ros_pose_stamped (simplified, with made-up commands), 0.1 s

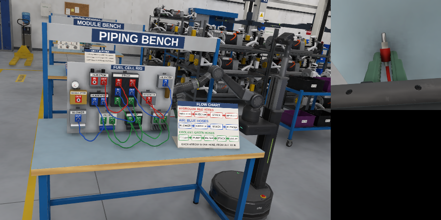R 698 -82 38, -29 15 -95, 45 89 1, 15. Base. Camera 1552 1924 753, -34 -89 -30, -94 32 11
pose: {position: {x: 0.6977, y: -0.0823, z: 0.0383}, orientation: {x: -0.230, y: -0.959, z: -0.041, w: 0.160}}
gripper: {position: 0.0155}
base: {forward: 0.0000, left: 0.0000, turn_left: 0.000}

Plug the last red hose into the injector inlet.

pose: {position: {x: 0.6597, y: -0.0777, z: 0.0607}, orientation: {x: -0.209, y: -0.963, z: -0.034, w: 0.164}}
gripper: {position: 0.0000}
base: {forward: 0.0001, left: -0.0002, turn_left: 0.000}
